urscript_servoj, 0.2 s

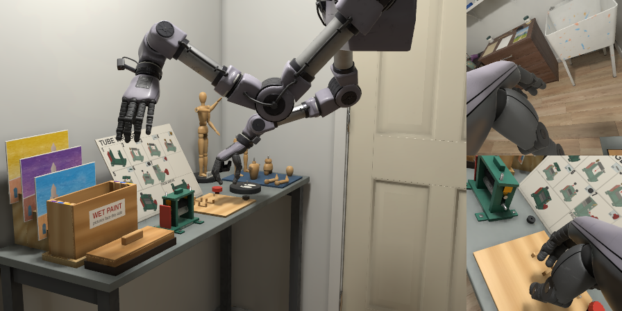R joints -19 30 92 38 -35 -5, 359 -432 101, 0 8 -100, 100 5 1, 33, tips 14 23 124, 23 71 125, 5 71 126, -11 40 66, -27 38 59. L joints 34 -12 91 131 108 -113, 598 198 374, 12 -2 -99, -13 -99 0, 96, tips 15 12 123, 26 -105 124, 5 -106 125, -16 -106 122, -40 -102 103. Torso joints 687. Base. Camera 386 1619 601, -2 -98 -20, -100 2 0
servoj([-0.3403, 0.5310, 1.6111, 0.6628, -0.6182, -0.0831]) # right
rq_move(167) # right
set_thumb([0.014, 0.023, 0.124]) # right
set_index([0.023, 0.071, 0.125]) # right
set_middle([0.005, 0.071, 0.126]) # right
set_ring([-0.011, 0.040, 0.066]) # right
set_little([-0.027, 0.038, 0.059]) # right
servoj([0.5920, -0.2012, 1.5817, 2.2808, 1.8839, -1.9676]) # left
rq_move(0) # left
set_thumb([0.015, 0.012, 0.123]) # left
set_index([0.026, -0.105, 0.124]) # left
set_middle([0.005, -0.106, 0.125]) # left
set_ring([-0.016, -0.106, 0.122]) # left
set_little([-0.040, -0.102, 0.103]) # left
set_torso([0.687])
set_base([0.000, 0.000, 0.0000])

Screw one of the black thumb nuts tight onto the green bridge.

servoj([-0.3991, 0.6515, 1.5347, 0.9591, -0.5347, -0.3805]) # right
set_thumb([0.015, 0.023, 0.124]) # right
set_middle([0.005, 0.071, 0.125]) # right
servoj([0.5917, -0.2017, 1.5818, 2.2795, 1.8832, -1.9675]) # left
set_base([0.000, 0.000, 0.0003])
